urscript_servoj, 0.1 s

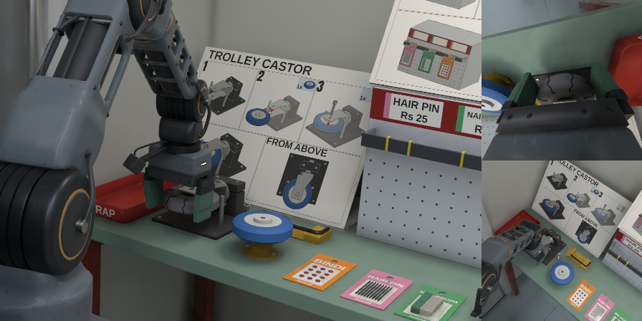R joints -18 38 92 0 49 17, 538 155 870, 1 0 -100, -1 100 0, 91. Torso joints 460. Camera -504 -614 1342, 81 51 -28, 54 -84 6
servoj([-0.3127, 0.6624, 1.6123, 0.0004, 0.8566, 0.2993])
rq_move(9)
set_torso([0.460])

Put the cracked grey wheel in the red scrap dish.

servoj([-0.3141, 0.6565, 1.6192, 0.0008, 0.8549, 0.3004])
rq_move(62)
